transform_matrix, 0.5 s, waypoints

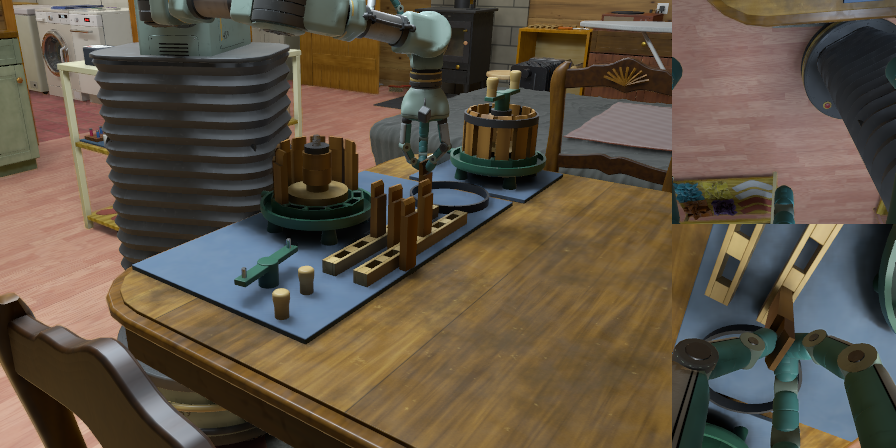R 583 -265 831, 1 -1 -100, -90 44 -1, 2, tips 0 -14 146, 6 4 144, -4 4 145. L 414 198 1044, 0 0 -100, 0 -100 0, 142, tips 0 82 147, 71 -41 147, -71 -41 147. Base. Camera 664 -1477 1186, -19 91 -37, 98 20 -1
right matrix: -0.442 -0.897 0.013 0.583 -0.897 0.442 -0.006 -0.265 0.000 -0.015 -1.000 0.831; gripper: 0.002; thumb: 0.000 -0.014 0.146; index: 0.006 0.004 0.144; middle: -0.004 0.004 0.145
left matrix: 1.000 0.001 -0.001 0.414 0.001 -1.000 -0.002 0.198 -0.001 0.002 -1.000 1.044; gripper: 0.142; thumb: 0.000 0.082 0.147; index: 0.071 -0.041 0.147; middle: -0.071 -0.041 0.147
base: 0.000 0.000 0.000

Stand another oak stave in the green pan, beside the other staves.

right matrix: -0.522 -0.853 0.011 0.571 -0.853 0.522 -0.008 -0.277 0.001 -0.013 -1.000 0.887; gripper: 0.036; thumb: 0.000 0.016 0.125; index: -0.026 -0.016 0.112; middle: 0.028 -0.017 0.111
left matrix: 1.000 0.001 -0.002 0.413 0.001 -1.000 -0.001 0.198 -0.002 0.001 -1.000 1.044
